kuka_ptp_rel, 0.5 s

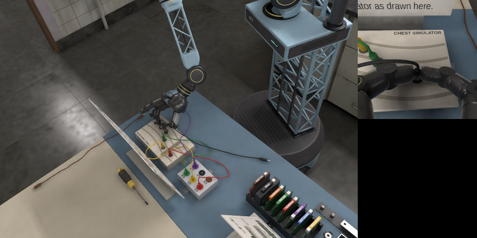R joints 19 62 37 126 12 -54 50, 736 177 63, 77 19 -61, 24 -97 0, 5, tips 0 -16 157, 30 99 175, 0 13 159, -30 99 175. Torso joints 577. Base. Camera 817 1086 1157, -12 -63 -77, -93 34 -13

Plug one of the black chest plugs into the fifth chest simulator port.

PTP_REL {A1 -0.15, A2 1.29, A3 -0.48, A4 -0.52, A5 -0.80, A6 -0.57, A7 0.07}
GRIP(0.0)
